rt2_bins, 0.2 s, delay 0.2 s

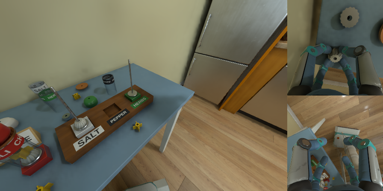R 296 -414 1124, -1 0 -100, -80 59 1, 49, tips 0 -31 123, 32 0 123, 0 31 123, -32 0 123. L 346 692 832, 0 1 -100, 5 -100 -1, 26, tips 0 20 123, 19 0 122, 0 -20 123, -20 0 123. Base. Head -13 42. Camera 157 -19 1129, 73 -16 -67, -22 -98 0

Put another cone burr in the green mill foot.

0 128 128 128 128 128 128 154 128 128 128 128 128 128 128 128 128 128 128 128 129 128 132 128 128 128 236 128 128 128 128 128 128 128 128 128 128 128 128 128 128 128 128 128
